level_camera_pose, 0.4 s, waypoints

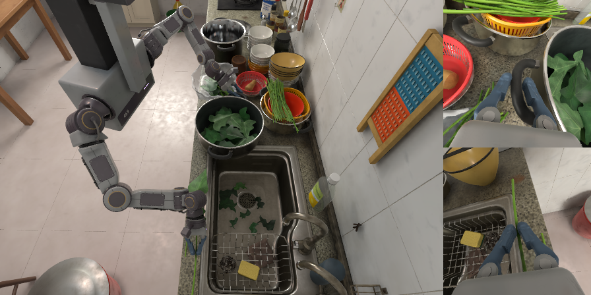R -89 901 184, 0 60 -80, -100 0 0, 3. L 88 865 933, 74 57 -36, -44 0 -90, 18. Base. Camera 977, 0 82 57, 100 0 0
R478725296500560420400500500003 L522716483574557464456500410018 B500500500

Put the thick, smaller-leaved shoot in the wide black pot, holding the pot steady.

R478720298502560420400500497005 L522716483573557463455500410009
